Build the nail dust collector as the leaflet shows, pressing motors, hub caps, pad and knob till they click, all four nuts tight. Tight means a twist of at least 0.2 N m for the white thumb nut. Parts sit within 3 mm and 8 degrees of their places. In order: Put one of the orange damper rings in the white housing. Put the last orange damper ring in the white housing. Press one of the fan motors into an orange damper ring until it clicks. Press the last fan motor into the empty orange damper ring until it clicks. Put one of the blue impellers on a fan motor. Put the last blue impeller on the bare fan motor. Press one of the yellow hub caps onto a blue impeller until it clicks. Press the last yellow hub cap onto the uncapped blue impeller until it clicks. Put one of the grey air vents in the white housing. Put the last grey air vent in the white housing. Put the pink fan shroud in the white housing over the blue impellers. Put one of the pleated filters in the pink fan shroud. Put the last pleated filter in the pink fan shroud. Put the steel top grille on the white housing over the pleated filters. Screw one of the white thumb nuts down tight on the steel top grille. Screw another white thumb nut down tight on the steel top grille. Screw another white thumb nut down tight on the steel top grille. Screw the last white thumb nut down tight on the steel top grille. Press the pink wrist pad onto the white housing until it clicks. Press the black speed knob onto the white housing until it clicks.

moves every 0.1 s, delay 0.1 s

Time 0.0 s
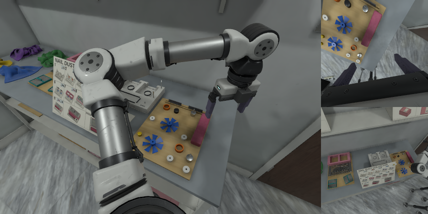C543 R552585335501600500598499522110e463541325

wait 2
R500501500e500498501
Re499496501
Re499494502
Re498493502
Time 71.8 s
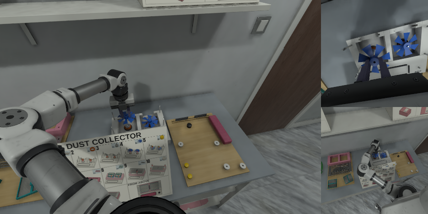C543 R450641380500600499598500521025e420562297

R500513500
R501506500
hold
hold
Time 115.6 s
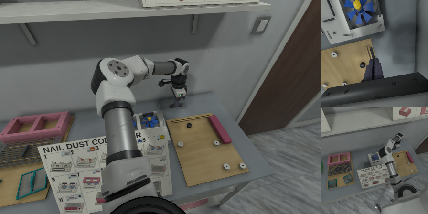C543 R514633398500600500479500598003e460548327

R443491498
R444494498
R443500498
R443507498500499500500
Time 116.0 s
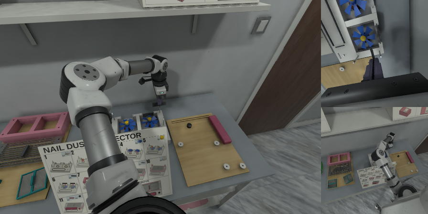C543 R490630397500600500479500598003e447547319

R444514498
R446518498
R446519498
R448520499
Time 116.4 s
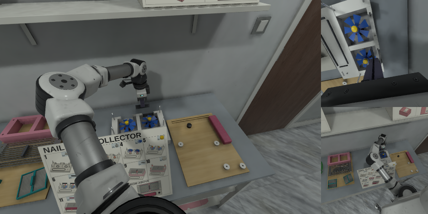C543 R469635396500600500478500598003e439551314

R454522499
R470522499
R485519499
R496512500
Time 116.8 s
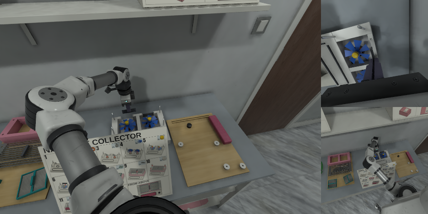C543 R450645395500600500478500598003e433558311

R499506500
hold
hold
hold
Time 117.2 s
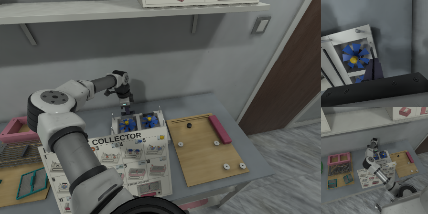C543 R450647395500600500478500598003e432559311

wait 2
R497501500499500502500e503497501
R493503499499499504500e505494503
R492504498499499505500e504496503
R493504498499499505500
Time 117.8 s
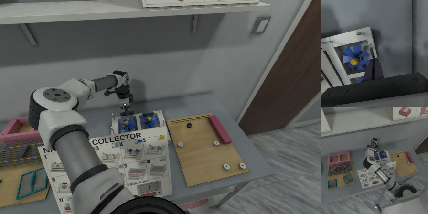C543 R448648395496600499477500597003e434558312

R496505499
R499505500
R501504500
R503502501
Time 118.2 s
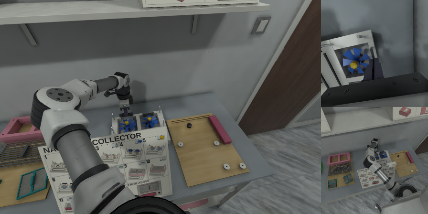C543 R447650394493600498477500597003e434559313

R502501501501500498500
R501501500501500496500
R500502500501500495500
R499503500501500495500
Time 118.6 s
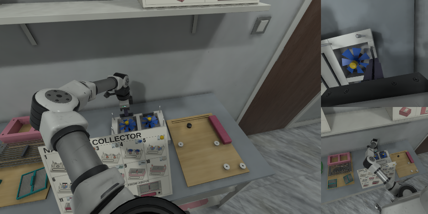C543 R447650395496600499477500597003e433559312

hold
R500502500
R500501500
hold
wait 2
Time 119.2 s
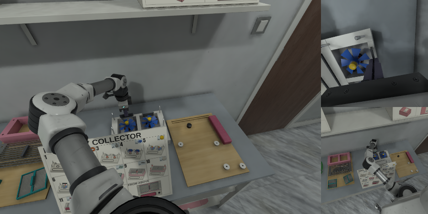C543 R447651394500600500477500597003e432561311

R500506500
R500512500
R500514500
R499511500
R499508501
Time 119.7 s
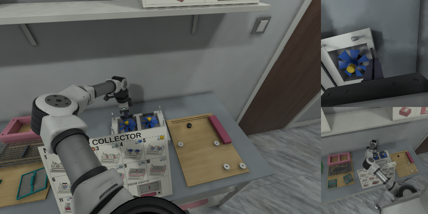C543 R447656394500600500477500597003e432564312

R500506501
R500503501
hold
hold
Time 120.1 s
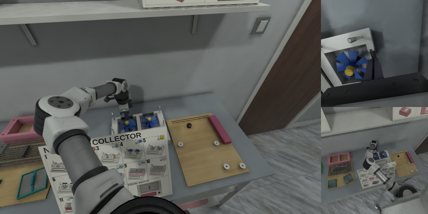C543 R447657395500600500478500597003e432565312

R500503501500500500510
R500503501500500500509
hold
hold
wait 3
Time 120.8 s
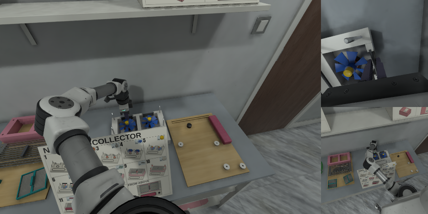C543 R447658395500600500477500597012e432565312

hold
hold
R500489500
R499478500500499500500
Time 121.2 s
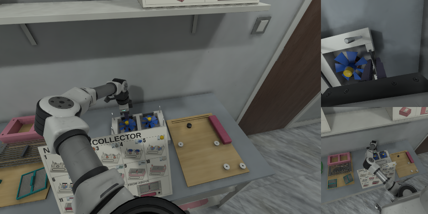C543 R447658395500600500477500597012e432565312

R496465499500496500500
R493461498500493500527
R488467498500487500500
R483478497500483500500
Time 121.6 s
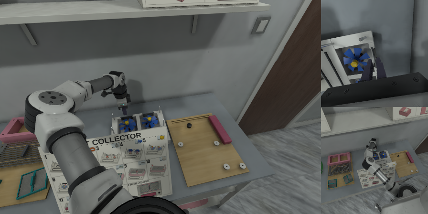C543 R445643394500600500470500595012e431556309

R481486497500481500500
R481488497500480500500
R481490496500480500500
R481490496500481500500
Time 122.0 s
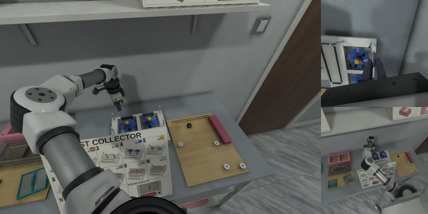C543 R438638393500600500448500585012e430553307

R481493496500481500500
R481495496500481500500
R481498496500481500500
R481499497500480500500
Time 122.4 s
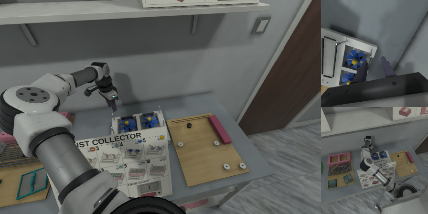C543 R429634391500600500424500565039e428551304

R481500497500480500500
R481501496500481500500
R481503496500481500500
R481504497500481500500e495508497
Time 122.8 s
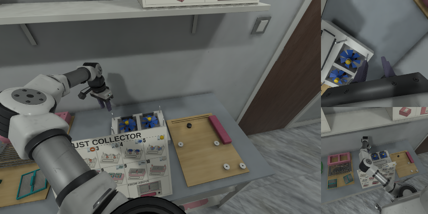C543 R421635390500600500409500541039e426552302

R482506497500481500500e495509498
R482509496500481500500e495509498
R481510496500481500500
R481512496500481500500
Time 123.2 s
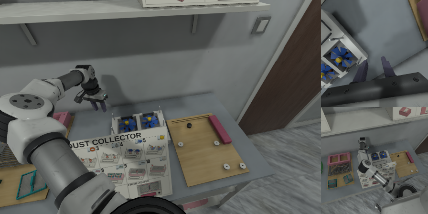C543 R414637388500600500402500518039e425555301

R482511497500481500500
R483510497500482500500
R487508498500486500500
R491506498500491501500
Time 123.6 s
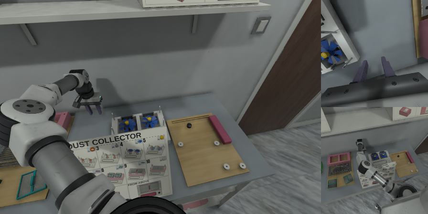C543 R407642387500600500400500491039e424558301

R496503499500495501500
R498501500
R499500500500500500500
R500500500
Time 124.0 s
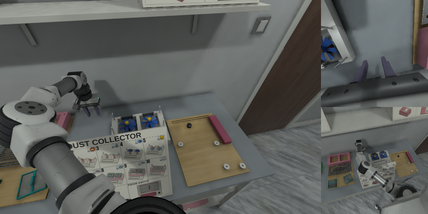C543 R404643386500600500402500481039e424559302

hold
B500503500
B500507500
B500512500
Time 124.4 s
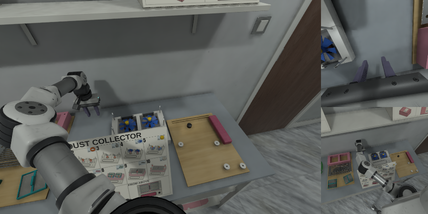C543 R404643386500600500402500482039e423559302

B500517500
B501522500
B501527499
B501531499
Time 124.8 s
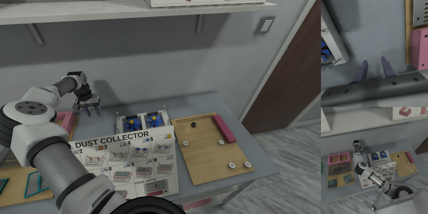C543 R404643386500600500402500482039e424559302

B500535500
B500538500
B500540500
B501542499
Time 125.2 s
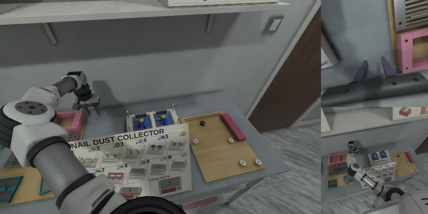C543 R404643386500600500402500482039e426559302

B501543499
B501545499
B500545500
B500545500
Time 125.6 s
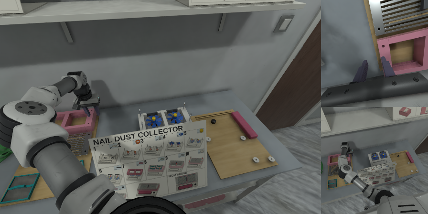C543 R404643386500600500402500482039e426559302

B501544500
B501542499
B501540499
B500538499
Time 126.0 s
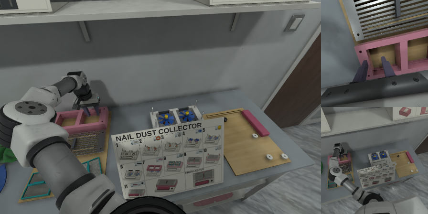C543 R404643386500600500402500482039e424559301

B500535500
B500531500
B501526500
B501522500
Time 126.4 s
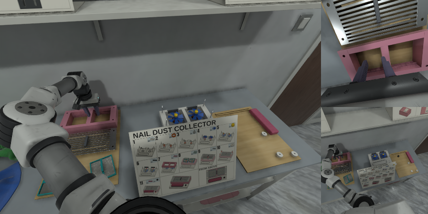C543 R404643386500600500402500482039e424559302

B500518500
B500513500
B500508500
hold
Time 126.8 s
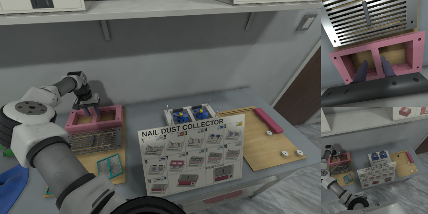C543 R404643386500600500402500482039e424559302

hold
hold
hold
hold
R497507507
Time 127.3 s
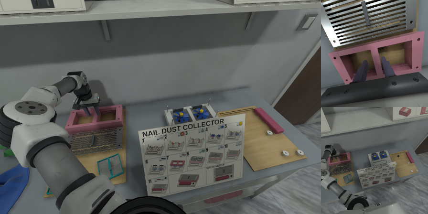C543 R404643386500600500402500482039e424559302

R495513513500501500500
R496520513
R497522508
R499522503
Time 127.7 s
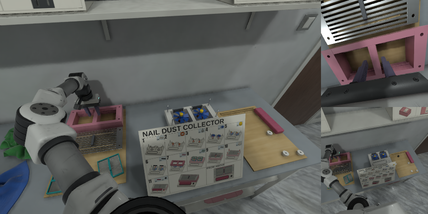C543 R403649390500600500402500483039e427567307

R500519500
R500512500
hold
hold
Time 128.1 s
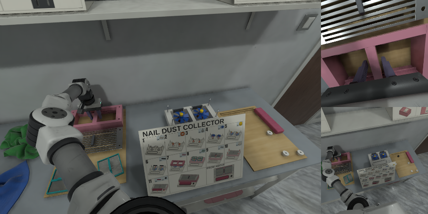C543 R402656391500600500402500483039e427571308

R500499500500500500474
hold
hold
hold
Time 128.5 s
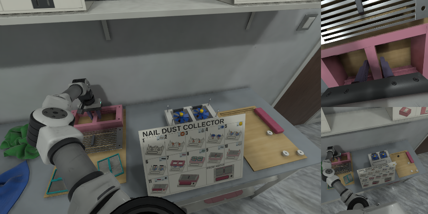C543 R402656391500600500402500483023e427571308

hold
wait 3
R500490500
R501479500
R506466501
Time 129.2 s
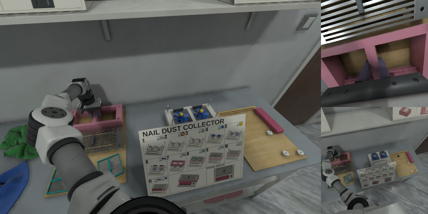C543 R403653391500600500402500483023e427570308

R515460500
R531466501
R545478502
R553486503500499499500
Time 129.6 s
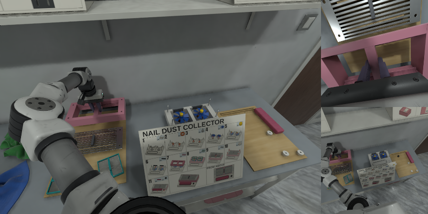C543 R412640391500600500402500482023e427559305

R553487503
R553487502e506487502
R554486502500500500500e507490504
R553487502e510489506
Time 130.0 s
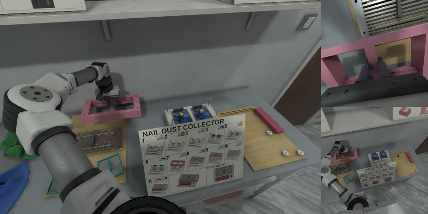C543 R436634393500600500402500481023e430551306

R553487503e514487509
R553487503500499500500e513493511
R554487502e511498511
R553490502
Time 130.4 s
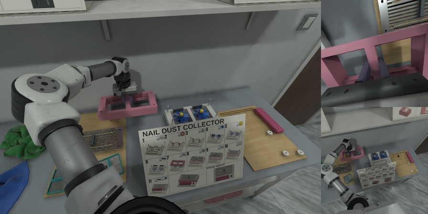C543 R459629394499600500402499480023e435547310

R554492503
R554494503
R554495503
R554496502500499500500
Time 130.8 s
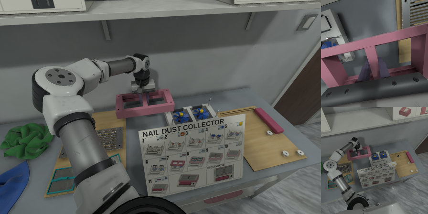C543 R481627395500600500402500480023e443546316

R554496502
R554496502
R554496503500500499500
R555496503
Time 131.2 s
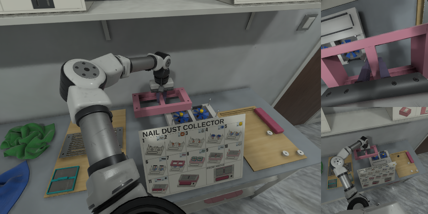C543 R504626396500600500402500479023e455546323

R554495503500499500500
R555495503
R554496503
R552497502
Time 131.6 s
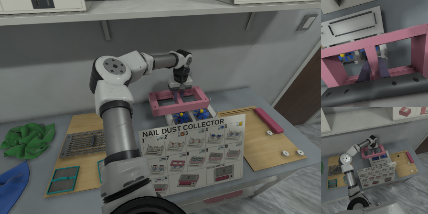C543 R524624398500600500402500478023e466547328

R547498502
R535502502
R521506501
R509505501
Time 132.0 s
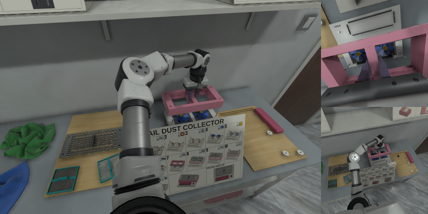C543 R541625399500600500402500478023e480550333

R504502500
R501500500501499500500
hold
R500499500500500500500
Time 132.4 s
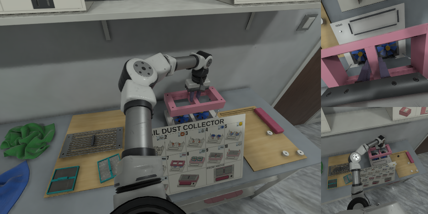C543 R543626399500600500403500477023e482551334

hold
hold
hold
R501505499
R503511498500501500500
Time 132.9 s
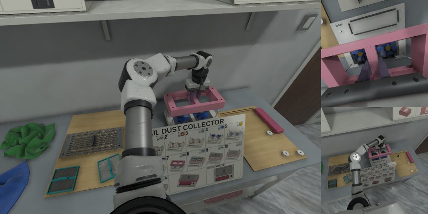C543 R543627399500600500403500477023e482551334

R503513498
R503510499
R501507499
R500505499
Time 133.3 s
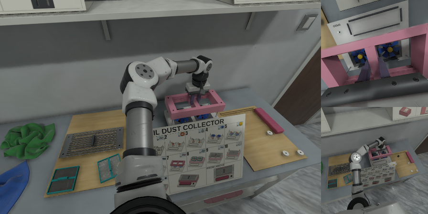C543 R544632398500600500402500478023e483554334

R500504499
R500503500
R500501500
hold
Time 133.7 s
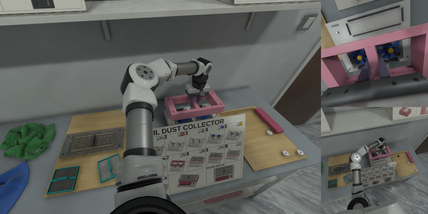C543 R544634398500600500402500478023e483555335

hold
R500506500
R500514500
R500519500
R500519500
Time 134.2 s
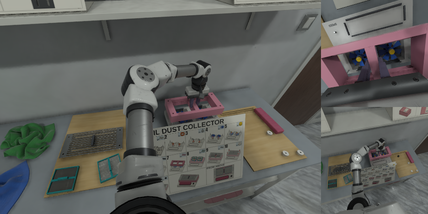C543 R544638398500600500402500478023e483556335

R500519499
R500518500
R500514500
R500509500500500500510
